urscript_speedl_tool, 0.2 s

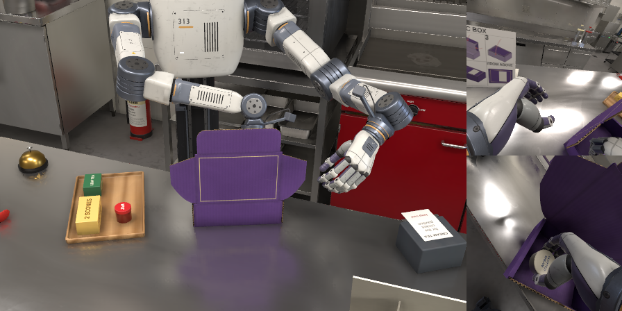R 76 860 1267, -1 98 17, 7 18 -98, 49, tips 15 14 125, 21 78 126, 4 77 126, -12 70 122, -27 73 110. L 220 708 1094, -71 69 10, 14 0 99, 40, tips 15 -19 124, 21 -74 125, 3 -74 125, -12 -75 122, -27 -77 110. Camera 921, 0 52 86, 100 -1 0

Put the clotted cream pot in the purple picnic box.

speedl(in_tool([-0.001, 0.016, 0.099, 0.00, 0.00, 0.00]), a=5) # right
rq_move(165) # right
set_thumb([0.000, 0.000, 0.000]) # right
set_index([0.000, 0.000, 0.000]) # right
set_middle([0.000, 0.000, 0.000]) # right
set_ring([0.000, 0.000, 0.000]) # right
set_little([0.000, 0.000, 0.000]) # right
speedl(in_tool([0.000, 0.000, 0.000, 0.00, 0.00, 0.00]), a=5) # left
rq_move(148) # left
set_thumb([0.000, 0.000, 0.000]) # left
set_index([0.000, 0.000, 0.000]) # left
set_middle([0.000, 0.000, 0.000]) # left
set_ring([0.000, 0.000, 0.000]) # left
set_little([0.000, 0.000, 0.000]) # left
